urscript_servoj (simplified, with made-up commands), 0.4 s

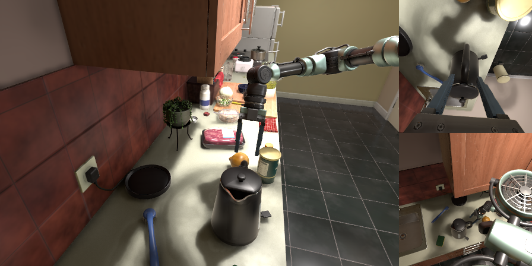R joints 115 70 -99 108 89 -71 -53, 344 -243 1134, 33 31 -89, -69 72 0, 54. Torso joints 860. Camera 793 209 1565, -44 -74 -51, -86 50 2
servoj([2.0086, 1.2199, -1.7328, 1.8897, 1.5558, -1.2313, -0.9176])
rq_move(83)
set_torso([0.860])

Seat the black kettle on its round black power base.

servoj([2.0110, 1.1886, -1.7480, 1.8642, 1.5492, -1.2120, -0.9462])
